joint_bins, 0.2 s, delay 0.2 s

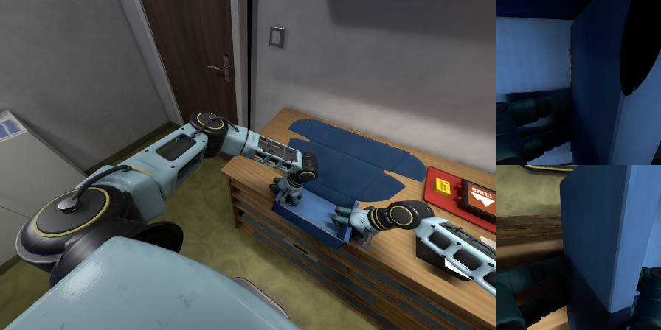R joints 69 42 -94 90 90 -57 -45, 482 -107 832, 0 37 -93, 1 93 37, 13, tips 19 -16 108, 19 13 107, -19 13 107, -19 -16 107. L joints 80 22 -108 82 77 -78 -26, 485 121 824, 0 21 -98, 1 98 21, 8, tips 19 13 106, 19 -11 106, -19 -11 106, -19 12 107. Torso joints 727. Base. Camera 119 42 1423, 54 36 -76, 56 -83 0

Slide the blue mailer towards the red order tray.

128 128 128 128 128 128 128 0 128 130 127 128 125 126 128 125 126 128 131 126 128 128 128 128 128 128 128 0 128 128 128 128 128 128 128 128 128 128 128 128 128 128 128 128
